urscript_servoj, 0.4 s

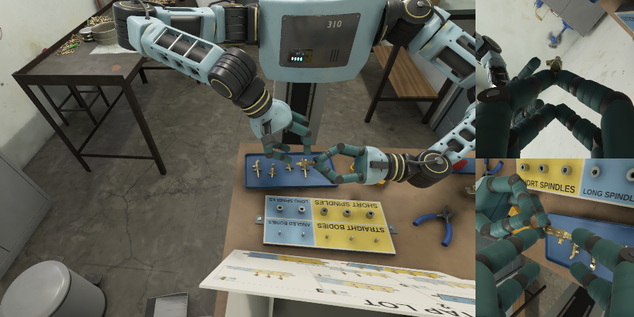R joints 114 52 -108 113 -55 56 -44, 435 -62 155, 0 58 -81, 9 -81 -58, 30, tips 19 -23 131, 19 23 132, -19 23 131, -19 -23 131. L joints 60 50 -81 100 -9 43 21, 448 -2 124, -3 -100 1, 79 -3 -61, 0, tips 19 8 131, 19 -7 131, -19 -5 130, -19 7 130. Torso joints 635. Base. Camera 845 -124 567, -67 -11 -74, -10 99 -6
servoj([1.9903, 0.9002, -1.8867, 1.9687, -0.9558, 0.9743, -0.7684]) # right
rq_move(187) # right
set_thumb([0.019, -0.023, 0.131]) # right
set_index([0.019, 0.023, 0.132]) # right
set_middle([-0.019, 0.023, 0.131]) # right
set_ring([-0.019, -0.023, 0.131]) # right
servoj([1.0407, 0.8802, -1.4062, 1.7506, -0.1528, 0.7431, 0.3695]) # left
rq_move(255) # left
set_thumb([0.019, 0.008, 0.131]) # left
set_index([0.019, -0.007, 0.131]) # left
set_middle([-0.019, -0.005, 0.130]) # left
set_ring([-0.019, 0.007, 0.130]) # left
set_torso([0.635])
set_base([0.000, 0.000, 0.0000])

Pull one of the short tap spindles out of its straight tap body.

servoj([1.8970, 0.9095, -1.7573, 1.9632, -1.0563, 1.0939, -1.7832]) # right
rq_move(188) # right
set_index([0.019, 0.023, 0.131]) # right
servoj([0.9341, 0.9077, -1.2763, 1.8275, -0.2824, 0.7002, -0.1050]) # left
set_thumb([0.019, -0.001, 0.126]) # left
set_index([0.019, 0.008, 0.124]) # left
set_middle([-0.019, 0.008, 0.123]) # left
set_ring([-0.019, -0.006, 0.124]) # left
set_base([0.000, 0.000, 0.0001])
